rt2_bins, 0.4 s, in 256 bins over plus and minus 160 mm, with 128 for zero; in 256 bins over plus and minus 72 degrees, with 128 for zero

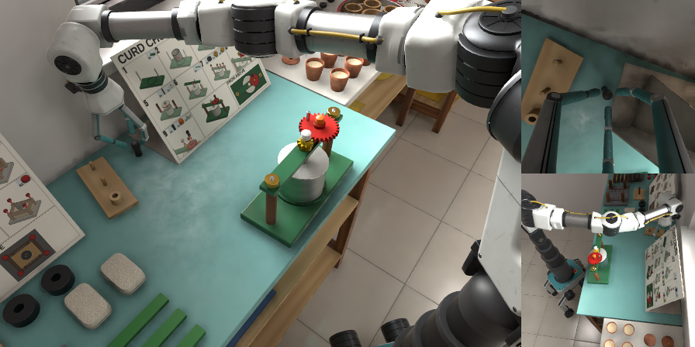R 593 -605 862, -13 -17 -98, -87 -45 19, 36, tips 0 -24 200, 21 12 200, -21 12 200. Base. Camera 419 153 1556, -13 -63 -76, -98 21 0

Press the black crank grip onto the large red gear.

0 127 126 118 128 128 128 203 128 128 128 128 128 128 128 128 128 128 128 128
